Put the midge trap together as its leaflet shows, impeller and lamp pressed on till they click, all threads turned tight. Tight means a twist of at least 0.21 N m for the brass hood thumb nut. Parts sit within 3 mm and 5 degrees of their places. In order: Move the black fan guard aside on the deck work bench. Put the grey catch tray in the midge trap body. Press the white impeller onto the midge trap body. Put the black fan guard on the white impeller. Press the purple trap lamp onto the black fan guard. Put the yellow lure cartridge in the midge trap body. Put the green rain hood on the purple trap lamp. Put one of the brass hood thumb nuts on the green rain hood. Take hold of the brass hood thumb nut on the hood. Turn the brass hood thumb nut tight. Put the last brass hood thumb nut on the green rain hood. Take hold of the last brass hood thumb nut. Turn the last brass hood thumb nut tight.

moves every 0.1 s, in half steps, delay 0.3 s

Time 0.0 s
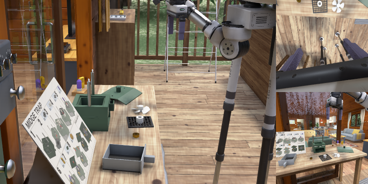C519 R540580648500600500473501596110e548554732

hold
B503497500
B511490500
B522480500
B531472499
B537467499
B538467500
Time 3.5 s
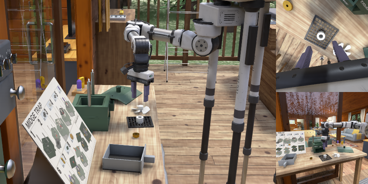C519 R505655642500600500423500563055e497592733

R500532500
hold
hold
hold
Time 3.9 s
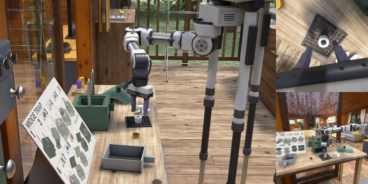C519 R505665642500600500422500563055e497598732

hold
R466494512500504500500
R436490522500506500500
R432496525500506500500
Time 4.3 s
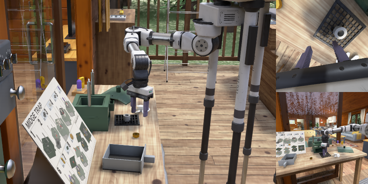C519 R505665642500600500422500563055e497598732

R447506519500506500500
R470508511
hold
hold
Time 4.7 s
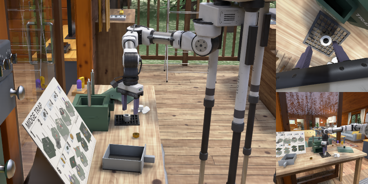C519 R492665647500600500425500566055e499597737

hold
hold
R499514498
R501526496
R501530498
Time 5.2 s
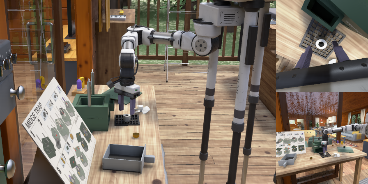C519 R491665647500600500426500567055e499597737

R502526499
R500516500
hold
hold
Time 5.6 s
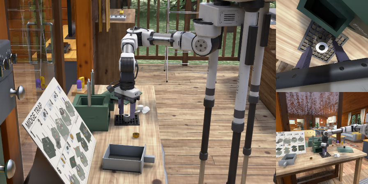C519 R491672647500600500425500567055e499600736

R500500500500500500460
R500500500500500500460
R500500500500500500460
hold
R500500500500500500460
R500500500500500500468
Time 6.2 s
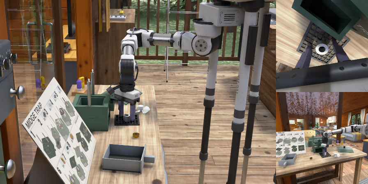C519 R491672647500600500425500567050e499600736

hold
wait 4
R515472500
R530446502
R531442522
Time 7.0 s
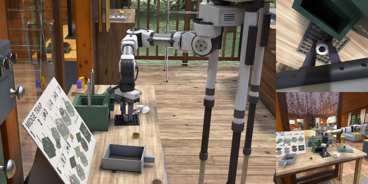C519 R491672647500600500425500567031e499600736

R525454551500498500500e528480554
R510472580e546492581
R499488598499498498500
R480496599501498498500
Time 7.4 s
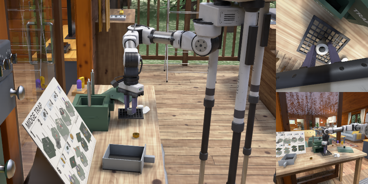C519 R497662650499600500425500567031e502594742

R463500588502496499500
R432502555
R411504523500496500500
R416510503
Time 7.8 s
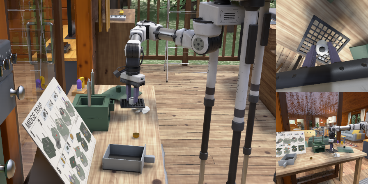C519 R495659670500600499424501565031e515593760

R434514496
R459520495
R478528496
R489532497
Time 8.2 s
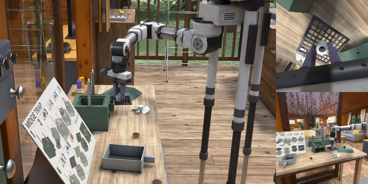C519 R478661675501600499423501563031e513594758

R496532499500498500500e496522495
R498534501e500524500
R500532500e499522498
R500518500
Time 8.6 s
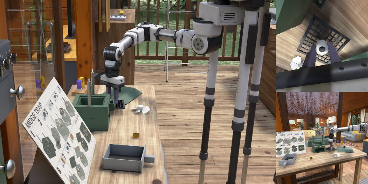C519 R473667675500600499422501563031e511598756

hold
hold
R500502500500500500524
hold
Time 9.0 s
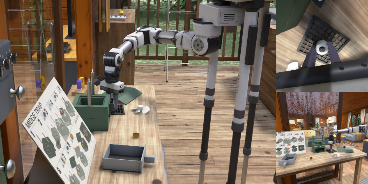C519 R473672675500600500422500562031e511601756

hold
hold
hold
hold
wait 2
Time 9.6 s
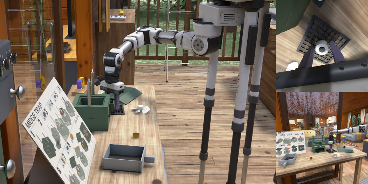C519 R473672675500600499422500562055e511601756

R507470488500504500490
R517444472498508501500
R531444449497512503500
R544458429497518505500
R553474414497522505500
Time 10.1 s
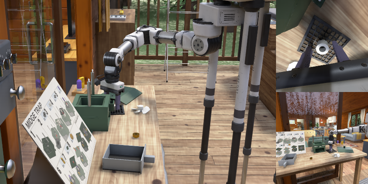C519 R475666672500600499424501565046e511598755

R555486409497522503500
R555492409497522503500
R553496410497524505500e461506428
R553498408495524505500
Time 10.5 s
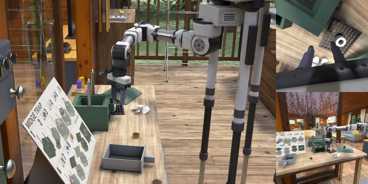C519 R484660657496600497433500574045e503595745

R550498407495524505500
R546498406497522505500
R544498404497522505500
R539498404495524505500e481508391
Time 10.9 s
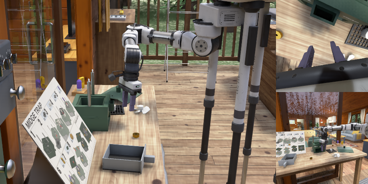C519 R495659637492600496447499585045e495595727

R534498401495524505500e488506393
R532498399497524505500e495498389
R527498399497524505500e505500384
R523496398497524505500e512496388
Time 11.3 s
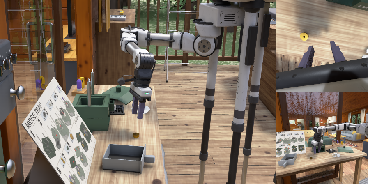C519 R504658616488599496463499593045e490595703

R521498398497522505500e520502388
R516496396498522507500
R512496397498522507500
R512498397497522505500
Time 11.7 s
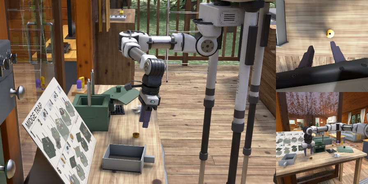C519 R510658594483599498481499598045e493595678

R510498397497522505500
R509500402498522507500
R510504410498520507500
R508508425497516505500
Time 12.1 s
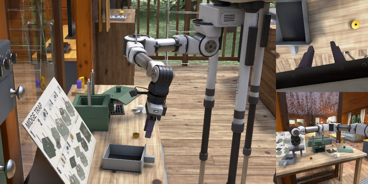C519 R512658571479598501498499600045e501594655

R503512445499512502500
R500508471499506502500
hold
hold
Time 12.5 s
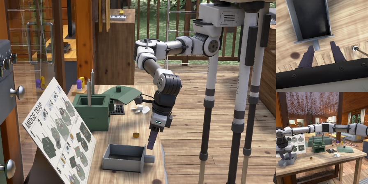C519 R514659552475597504513499599045e513595638

R498500501
R498504501
R498522501
R498538501
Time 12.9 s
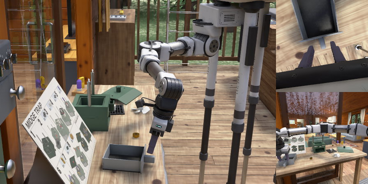C519 R514659551475597503514500599045e514596638

R498544501
R498538499501500502500
R500532500
R500528500
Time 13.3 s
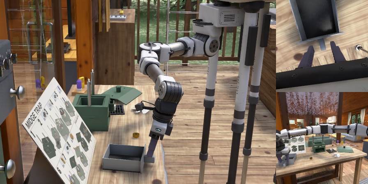C519 R514665551474597503514500599045e514599637

R500516500
hold
hold
R500500500500500500460
